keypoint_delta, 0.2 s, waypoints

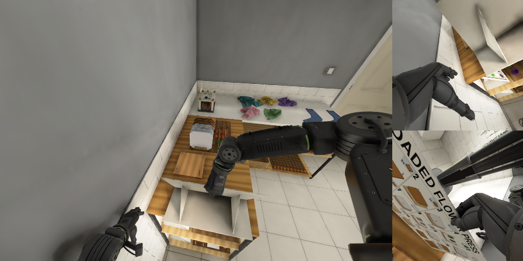R 61 503 262, -28 88 38, -10 37 -92, 0, tips 13 35 104, 20 45 105, 6 44 106, -9 36 47, -18 35 43. L -226 613 156, 0 100 0, 6 0 -100, 81, tips 13 10 103, 18 -89 104, 3 -90 105, -11 -90 102, -24 -88 86. Base. Head -4 39. Camera 1595, 0 63 77, 100 0 0

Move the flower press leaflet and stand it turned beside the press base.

R494511474504493513505496514t503531482i497485493m498484490r500500500l500500500 L500500500500500501500499501
